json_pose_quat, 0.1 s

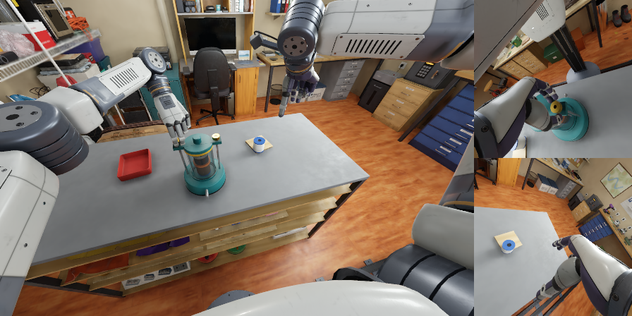R 535 -301 332, 0 0 -100, 65 -76 0, 96, tips 15 -12 123, 24 105 124, 6 106 125, -10 40 66, -21 39 60. L 588 68 235, 0 0 -100, 93 36 0, 32, tips 15 -23 124, 24 -70 125, 7 -70 125, -10 -40 66, -22 -39 59. Base. Camera 128 -21 568, 68 -18 -71, -26 -97 0
{"right": {"position": [0.535, -0.301, 0.332], "rotation": [0.000, -0.939, -0.344, 0.002], "gripper": 0.096, "thumb": [0.015, -0.012, 0.123], "index": [0.024, 0.105, 0.124], "middle": [0.006, 0.106, 0.125], "ring": [-0.010, 0.040, 0.066], "little": [-0.021, 0.039, 0.060]}, "left": {"position": [0.588, 0.068, 0.235], "rotation": [0.001, -0.565, -0.825, -0.001], "gripper": 0.032, "thumb": [0.015, -0.023, 0.124], "index": [0.024, -0.070, 0.125], "middle": [0.007, -0.070, 0.125], "ring": [-0.010, -0.040, 0.066], "little": [-0.022, -0.039, 0.059]}, "base": [0.000, 0.000, 0.000]}

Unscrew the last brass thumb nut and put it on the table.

{"right": {"position": [0.535, -0.300, 0.332], "index": [0.024, 0.106, 0.124], "ring": [-0.010, 0.040, 0.067]}, "left": {"position": [0.588, 0.068, 0.233], "rotation": [0.001, -0.562, -0.827, -0.001], "gripper": 0.023, "thumb": [0.015, -0.028, 0.124], "index": [0.023, -0.066, 0.125], "middle": [0.007, -0.065, 0.125], "little": [-0.021, -0.040, 0.058]}}
